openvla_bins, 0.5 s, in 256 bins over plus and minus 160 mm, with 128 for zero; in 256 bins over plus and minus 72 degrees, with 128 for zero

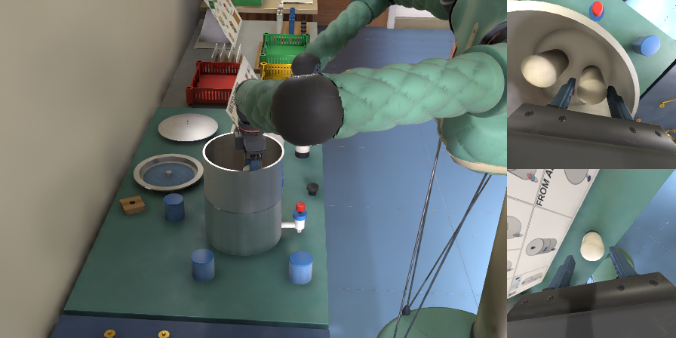R 160 -134 2067, 0 86 52, 77 -33 55, 64. L -4 10 1610, -1 86 51, 17 51 -85, 57. Base. Camera 1058, 0 -86 -52

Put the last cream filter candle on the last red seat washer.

128 128 128 128 128 128 149 128 128 128 128 127 128 84 128 128 128
